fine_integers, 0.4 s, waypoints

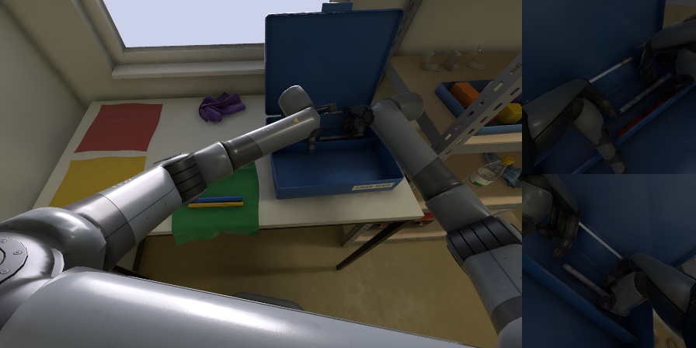R 721 -197 835, 2 6 -100, 93 35 4, 19, tips 17 29 123, 25 65 125, 6 65 124, -13 40 67. L 684 -74 829, -13 -36 -92, -98 -6 16, 53, tips 10 27 114, 24 -51 122, 6 -34 75, -12 -33 67. Base. Head 10 56. Camera 120 12 1398, 55 10 -83, 17 -99 0
72050,-19682,83535,-17689,-25672,-947,1945,1678,2888,12310,2514,6506,12500,560,6460,12425,-1310,4018,6664,68432,-7366,82934,20474,-18633,2155,5326,978,2723,11396,2389,-5085,12187,560,-3423,7476,-1242,-3289,6739,0,0,0,1730,9781

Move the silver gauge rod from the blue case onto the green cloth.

72197,-19586,82466,-17692,-25661,-935,1975,1719,2940,12283,2493,6500,12453,560,6472,12427,-1309,4021,6603,68649,-7677,81523,20556,-18116,1861,5554,977,2867,11292,2417,-5120,12205,560,-3596,7331,-1261,-3355,6654,-1,2,-1,1724,9783
